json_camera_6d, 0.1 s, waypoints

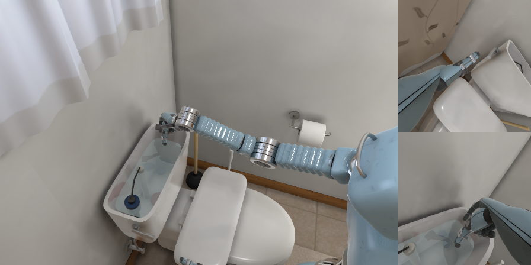R -145 12 1143, -25 81 53, -30 -58 76, 33, tips 17 49 128, 16 129 127, 7 68 81, -9 63 71, -20 61 62. L 21 405 950, 7 -57 82, 77 -49 -41, 75, tips 103 -106 57, 29 -202 90, 3 -194 118, -24 -188 111, -42 -163 96. Camera 1577, 1 -67 -74
{"right": {"position": [-0.145, 0.012, 1.143], "rotation": [-0.921, -0.035, -0.387, -0.295, -0.584, 0.756], "gripper": 0.033, "thumb": [0.017, 0.049, 0.128], "index": [0.016, 0.129, 0.127], "middle": [0.007, 0.068, 0.081], "ring": [-0.009, 0.063, 0.071], "little": [-0.020, 0.061, 0.062]}, "left": {"position": [0.021, 0.405, 0.950], "rotation": [-0.636, -0.655, -0.408, 0.769, -0.492, -0.408], "gripper": 0.075, "thumb": [0.103, -0.106, 0.057], "index": [0.029, -0.202, 0.090], "middle": [0.003, -0.194, 0.118], "ring": [-0.024, -0.188, 0.111], "little": [-0.042, -0.163, 0.096]}}

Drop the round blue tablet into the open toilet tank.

{"right": {"position": [-0.101, -0.025, 1.118], "rotation": [-0.922, -0.033, -0.385, -0.296, -0.581, 0.758], "gripper": 0.033, "thumb": [0.017, 0.048, 0.128], "index": [0.016, 0.130, 0.127], "middle": [0.006, 0.069, 0.080], "ring": [-0.009, 0.063, 0.070], "little": [-0.020, 0.061, 0.062]}, "left": {"position": [0.020, 0.405, 0.951], "rotation": [-0.634, -0.656, -0.410, 0.771, -0.489, -0.408], "gripper": 0.075, "thumb": [0.103, -0.106, 0.058], "index": [0.030, -0.202, 0.090], "middle": [0.003, -0.194, 0.118], "ring": [-0.023, -0.188, 0.110], "little": [-0.043, -0.164, 0.094]}}
